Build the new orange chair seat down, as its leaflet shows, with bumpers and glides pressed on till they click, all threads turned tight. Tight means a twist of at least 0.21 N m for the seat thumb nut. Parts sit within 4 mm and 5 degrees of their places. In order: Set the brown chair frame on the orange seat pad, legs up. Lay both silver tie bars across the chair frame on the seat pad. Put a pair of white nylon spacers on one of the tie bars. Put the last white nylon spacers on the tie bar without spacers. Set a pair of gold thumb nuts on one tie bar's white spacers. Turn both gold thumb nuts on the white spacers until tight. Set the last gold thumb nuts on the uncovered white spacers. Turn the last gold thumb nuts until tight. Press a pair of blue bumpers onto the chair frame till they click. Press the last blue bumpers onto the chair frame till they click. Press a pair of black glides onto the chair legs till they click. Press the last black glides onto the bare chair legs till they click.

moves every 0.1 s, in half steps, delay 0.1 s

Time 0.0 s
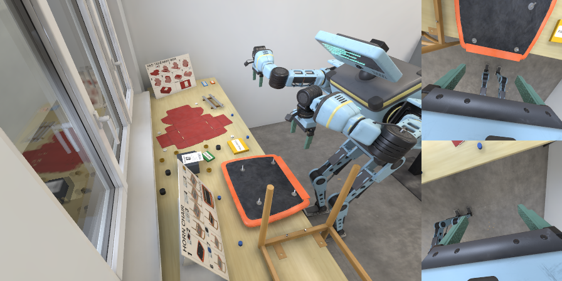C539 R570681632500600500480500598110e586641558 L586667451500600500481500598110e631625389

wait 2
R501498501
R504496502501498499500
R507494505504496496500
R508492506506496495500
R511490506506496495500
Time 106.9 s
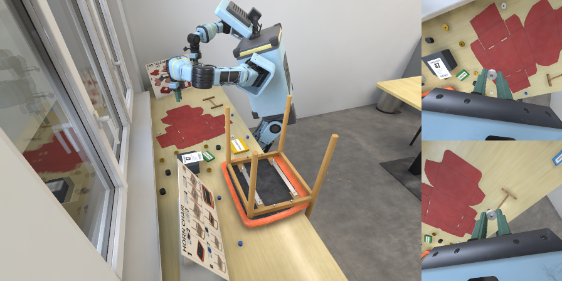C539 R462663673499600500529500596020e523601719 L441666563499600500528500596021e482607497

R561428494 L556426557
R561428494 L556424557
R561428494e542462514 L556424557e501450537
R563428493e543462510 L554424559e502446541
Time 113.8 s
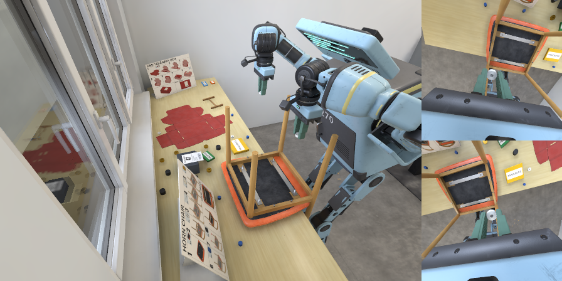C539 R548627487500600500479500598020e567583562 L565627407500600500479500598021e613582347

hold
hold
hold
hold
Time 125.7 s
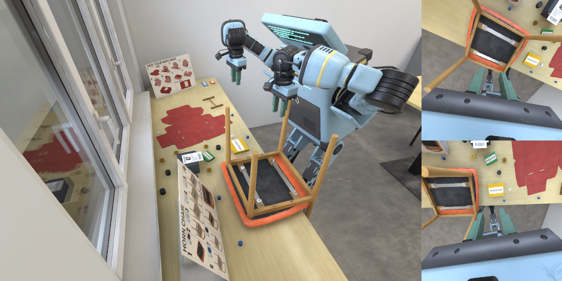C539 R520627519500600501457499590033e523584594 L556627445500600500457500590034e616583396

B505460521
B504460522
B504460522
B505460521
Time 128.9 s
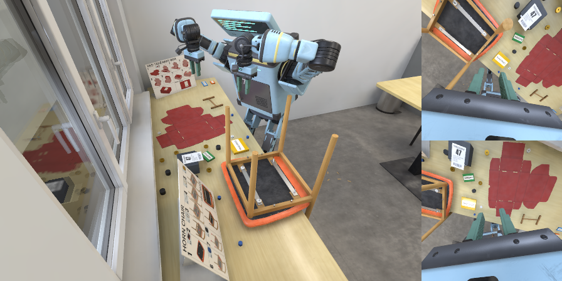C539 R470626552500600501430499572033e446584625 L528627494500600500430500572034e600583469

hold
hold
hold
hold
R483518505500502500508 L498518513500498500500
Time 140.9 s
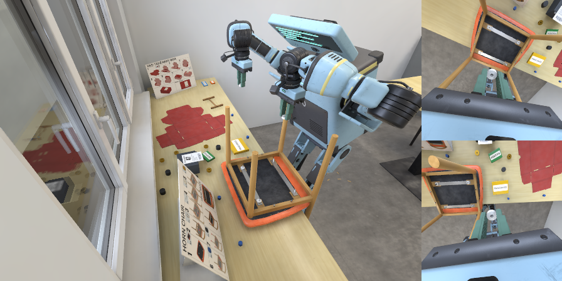C539 R528627510500600500460500592020e532584587 L561626435500600500460500592021e616589384

B497534483
B497533484
L499500501 B497532484
B497530484
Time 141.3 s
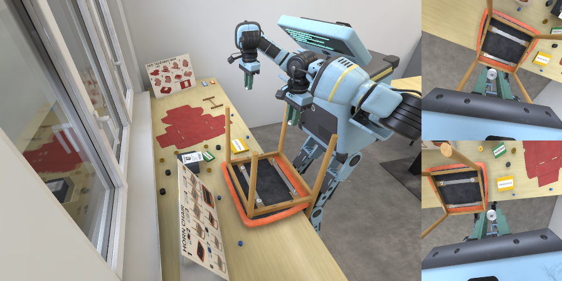C539 R536627502500600500465500594020e543584578 L565626425500600500465500594021e616589371

B497529485
B498527487
B498525488
B498523488
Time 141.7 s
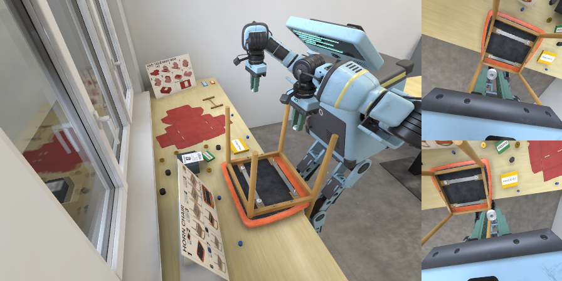C539 R542627495500600500469500595020e553584571 L567626417500600500469500595021e616589361

B498521489
B498519490
B499517492
B499515493
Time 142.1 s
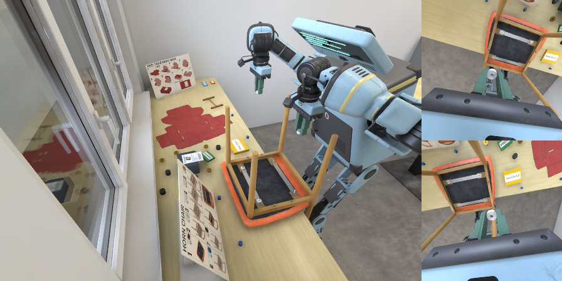C539 R545627490500600500472500596020e559583565 L568626411500600500472500596021e615589353

B499513494
B499511494
B499508496
B499506497
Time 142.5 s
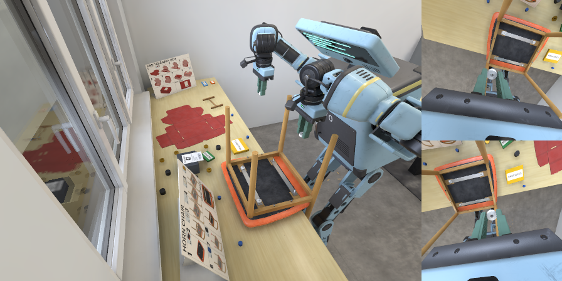C539 R548627486500600500474500597020e563584562 L569626407500600500474500597021e615589348

hold
hold
hold
hold
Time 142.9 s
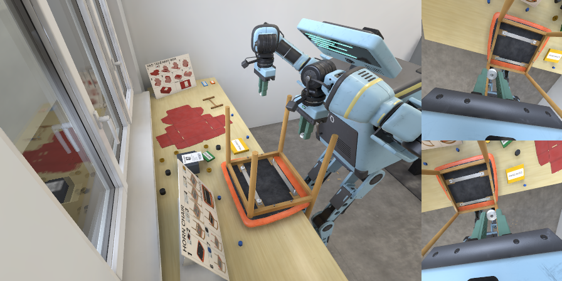C539 R548627485500600500475500597020e564583561 L569626406500600500475500597021e615589347

hold
hold
R506524498 L509520510
R514552495 L517544525
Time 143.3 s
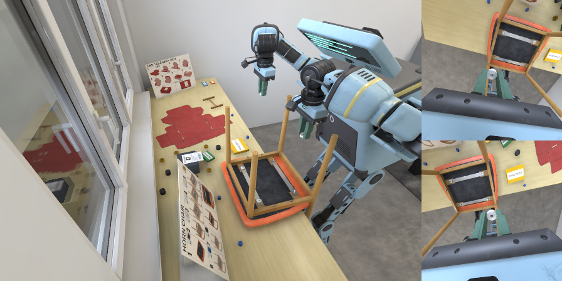C539 R548627486500600500475500597020e564584561 L569626406500600500475500597021e615589347

R520578493 L523568535500502500500
R525594492500502500500e485524498 L529584541
R529602490e483526499 L530596540
R529604490e479530492 L529600536
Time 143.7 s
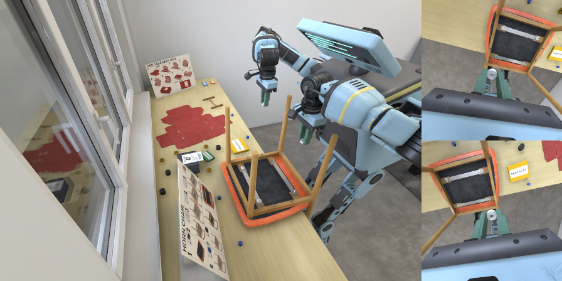C539 R552643484500600501475499597020e561588561 L574640413500600499475501597021e612593347

R528606489e474536483 L524602530503502500500
R528606489e474534480 L518604527
R529606490500502500500 L516608521
R529604490 L512608516500502500500e468544512
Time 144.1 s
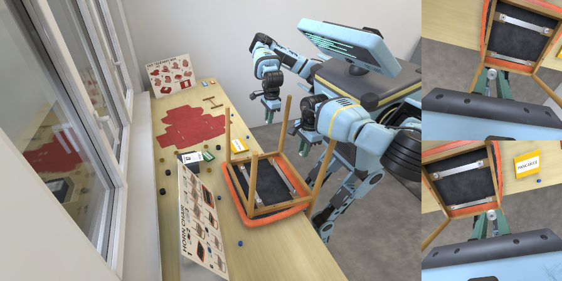C539 R559666482500600501475499597020e556595558 L579663420500600500476500597021e606601348

R530604489 L509608513e469546514
R528604489 L508608509e471554512
R525604492 L505610506e472562514
R523600493 L505606506e477564513
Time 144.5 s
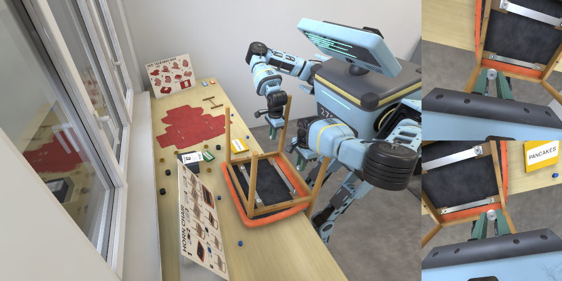C539 R565689480500600501476499597020e550605549 L581687423501600500477500597021e599612351

R516592494 L504598504e482560513
R510584496500502500500 L504590504e484556512
R504564499 L501568501
R500544500 L500544500
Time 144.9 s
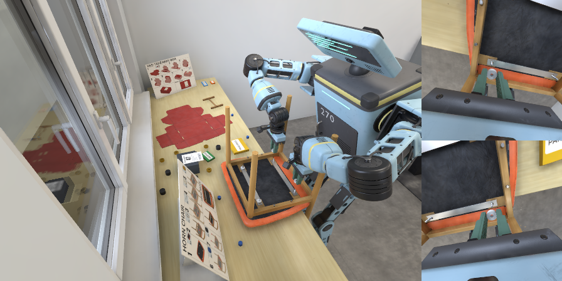C539 R569710478500600501477499597020e545617542 L582709424501600500477500597021e594625354

R500522500 L500522500
hold
R500500500
hold
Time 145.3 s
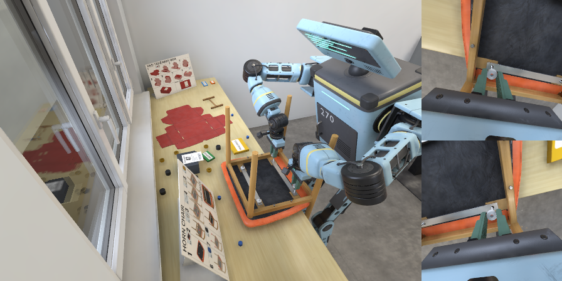C539 R569716478500600501477499597020e545622541 L582715424500600500477500597021e593629355

R500502500 L500502500
R506512500 L504512502
R510522502 L508522503
R507522502 L507524502
R503518500 L503520500
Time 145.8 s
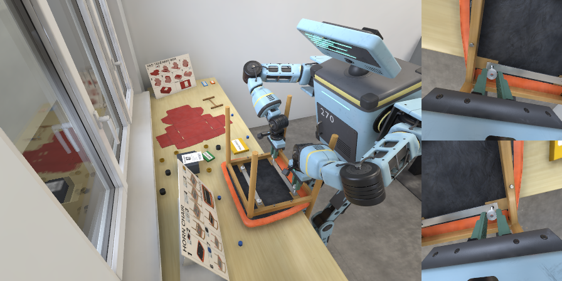C539 R570718479500600501477499597020e544624540 L583718425500600500477500597021e593631355

R500516500 L500516500
R500514500 L500512500
R499512501 L500510500
R499510501 L500510500
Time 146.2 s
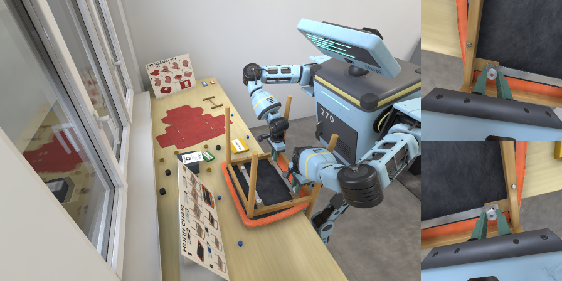C539 R571722479500600501477500597020e544627540 L583721425500600500477500597021e593634356

R500506500
hold
hold
R500510500 L500510500
